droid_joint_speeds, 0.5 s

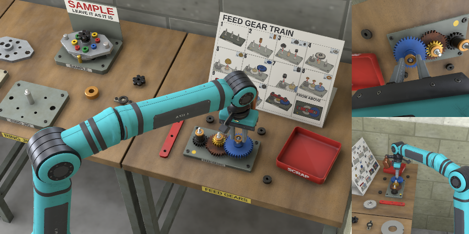R joints 44 9 90 0 81 -44, 560 -476 94, 0 0 -100, -1 100 0, 27. Camera -524 -809 1565, 57 29 -77, 36 -93 -8

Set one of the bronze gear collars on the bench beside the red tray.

[0.00, 0.21, -0.35, 0.00, 0.13, -0.44, 0.83]
